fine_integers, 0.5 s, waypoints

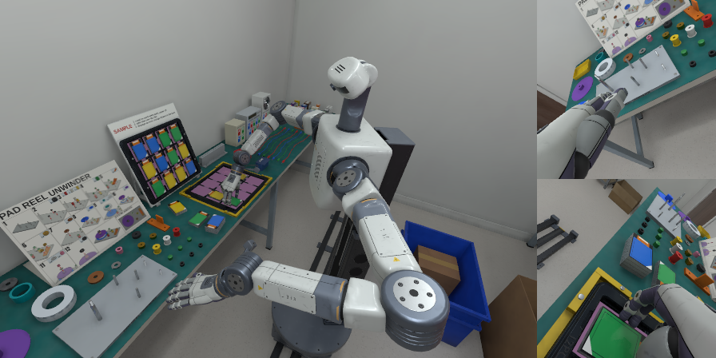R 464 -243 20, 2 0 -100, 47 88 1, 56, tips 15 8 124, 24 79 125, 7 80 125, -10 42 59, -22 40 53. L 460 399 172, 0 0 -100, -97 26 0, 29, tips 56 -104 74, 27 -144 97, 4 -153 102, -18 -145 97, -40 -124 84. Base. Camera 347 797 854, -5 -83 -55, -100 2 6
46388,-24334,1993,7560,30271,89,5647,1495,809,12418,2398,7948,12517,665,7966,12520,-1030,4167,5890,-2165,4032,5328,45988,39941,17207,-19125,24882,-39,2940,5558,-10408,7425,2700,-14386,9662,436,-15311,10219,-1754,-14497,9724,-4000,-12442,8361,0,0,0

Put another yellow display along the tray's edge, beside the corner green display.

46606,-24325,4766,7712,30227,88,6634,1494,657,12422,2398,8748,12517,665,8766,12520,-1029,4163,6318,-2192,4026,5785,45963,39982,17195,-19124,24880,-40,2874,5550,-10355,7416,2704,-14377,9674,437,-15314,10214,-1743,-14411,9789,-4001,-12466,8359,-8,-12,0
